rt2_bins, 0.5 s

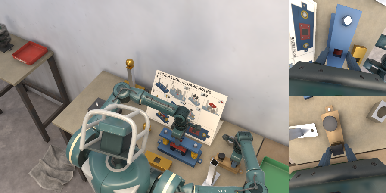R 449 -383 67, -1 0 -100, 100 -1 -1, 42. L 400 -96 121, 0 -1 -100, -100 1 0, 54. Base. Camera -396 -442 1429, 55 38 -75, 52 -85 -5

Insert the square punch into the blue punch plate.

0 128 128 127 128 128 128 255 128 128 123 128 128 128 153 128 128 128
